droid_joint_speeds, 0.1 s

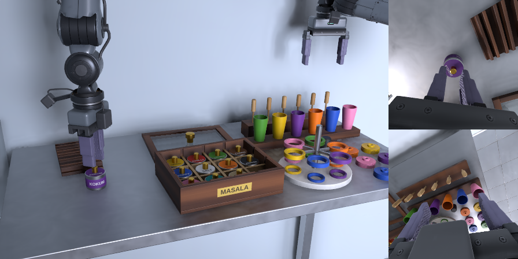R joints 10 2 -45 105 21 -112 24, 377 -5 217, 0 0 -100, 0 -100 0, 94. L joints -12 92 -73 91 -5 1 -21, 70 624 73, 0 0 -100, 93 -36 0, 28. Torso joints 756. Base. Camera -786 469 479, 92 -8 -37, -8 -100 0

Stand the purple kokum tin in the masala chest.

[0.00, 0.00, 0.00, 0.00, 0.00, 0.00, 0.00, 0.00, 0.02, -0.24, 0.03, -0.22, -0.05, -0.01, -0.07, 0.71, 0.000, 0.000, 0.000, 0.00]
